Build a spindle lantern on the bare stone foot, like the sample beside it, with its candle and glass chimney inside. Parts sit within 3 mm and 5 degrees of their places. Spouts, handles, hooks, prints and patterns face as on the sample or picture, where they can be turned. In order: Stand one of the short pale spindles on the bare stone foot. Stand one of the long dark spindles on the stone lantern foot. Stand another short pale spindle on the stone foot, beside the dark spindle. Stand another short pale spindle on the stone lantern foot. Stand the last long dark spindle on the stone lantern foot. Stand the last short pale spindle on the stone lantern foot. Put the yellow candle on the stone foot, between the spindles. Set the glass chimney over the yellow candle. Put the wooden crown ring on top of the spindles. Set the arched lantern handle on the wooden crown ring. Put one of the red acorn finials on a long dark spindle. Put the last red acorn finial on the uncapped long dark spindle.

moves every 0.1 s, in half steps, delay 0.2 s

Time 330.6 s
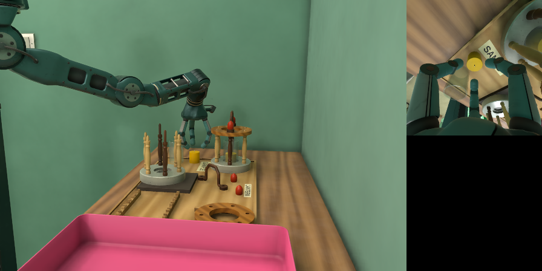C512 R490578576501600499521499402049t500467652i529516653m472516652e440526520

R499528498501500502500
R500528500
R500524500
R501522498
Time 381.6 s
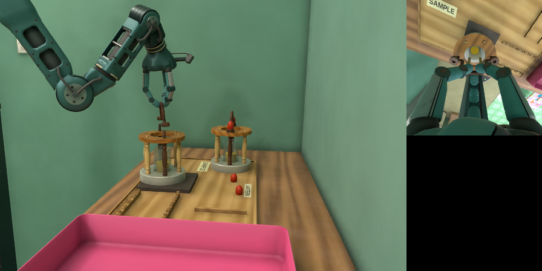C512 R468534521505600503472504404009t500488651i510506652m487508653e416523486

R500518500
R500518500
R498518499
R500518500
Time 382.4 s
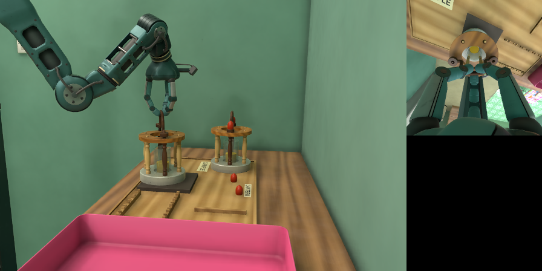C512 R468541520499600501472501404008t500490650i509505651m487508653e414524486

R499522504m514492493
R500510500t500503499i493496496m508495495
R501502498
Rt500496503i503502503m498501502
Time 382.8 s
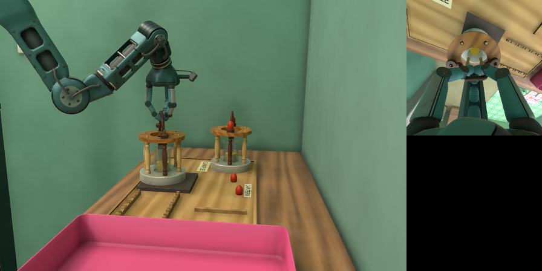C512 R468545521499600501472501404000t500492649i506504649m493504650e412525485

Rt500499503i501500503m500500502
hold
Rt500503501i497498501m502499501
Rt500497500i504502500m496502500
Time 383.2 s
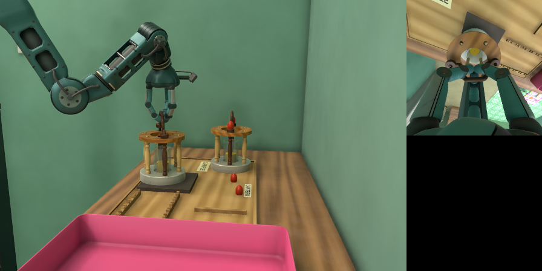C512 R468545521499600501472501404002t500490652i508505652m492505652e412525485

Rt500491500i509505500m491505500
Rt500485500i514508500m487508500
Rt500486500i513507500m487507500
hold
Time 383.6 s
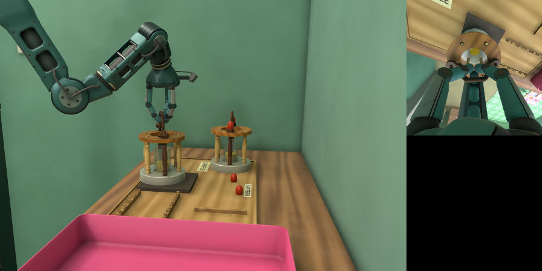C512 R468545521499600501472501404012t500485652i512507652m488507652e412525485

hold
hold
hold
hold
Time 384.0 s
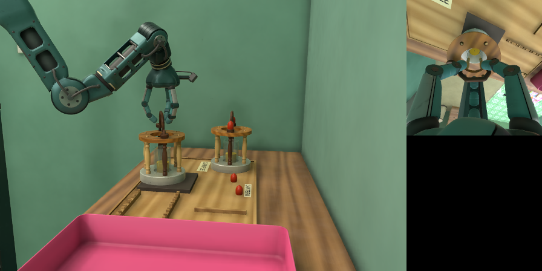C512 R468545521499600501472501404036t500474652i523513653m477513652e412525485

hold
R500488500
R500478500
R500472500
R500470500
R500468500498500499500
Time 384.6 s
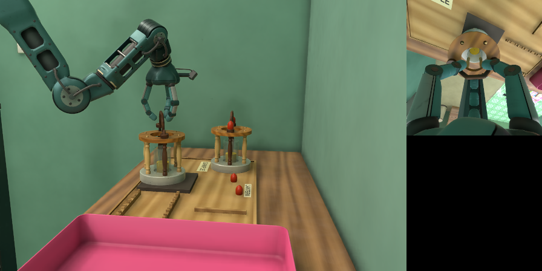C512 R468542521499600501472501404036t500474652i523513653m477513652e414524486

R499468502
R496472507
R495478511
R496488507
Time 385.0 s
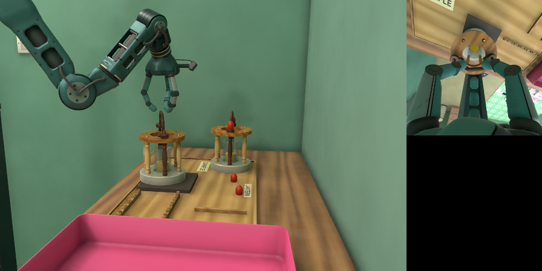C512 R468535521500600500472500404036t500474652i523513653m477513652e418522488

hold
hold
Rt500503500i497499500m502499500
Rt500505500i496497500m504498500
